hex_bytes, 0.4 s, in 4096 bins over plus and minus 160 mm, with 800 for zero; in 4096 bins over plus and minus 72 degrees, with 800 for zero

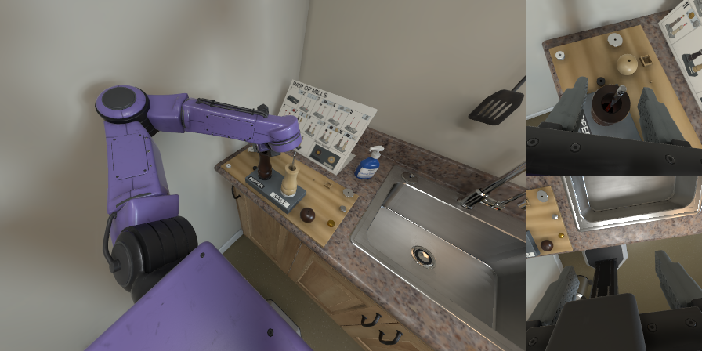R 480 117 170, 0 100 0, 76 0 -66, 94. L 6 400 493, -20 72 66, 96 0 30, 61. Base. Head 41 49. Camera 603, 0 75 66, 100 0 0

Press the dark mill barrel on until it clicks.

800800800800800800000800800800800800800B41800800800800800
